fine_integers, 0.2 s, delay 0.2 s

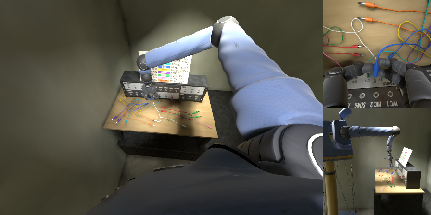R 751 -134 147, 10 -8 -99, 57 82 -1, 6, tips 0 -18 157, 15 9 160, -15 12 159. Head -19 53. Camera 127 -10 856, 57 -20 -80, -32 -95 1
75120,-13427,14732,9093,28798,-748,566,0,-1776,15691,1517,879,15968,-1517,1201,15942,-3300,9247

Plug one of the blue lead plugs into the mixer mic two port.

78492,-16929,14026,6038,29351,-474,0,0,135,14543,1517,-824,14940,-1517,-483,14962,-3282,9233
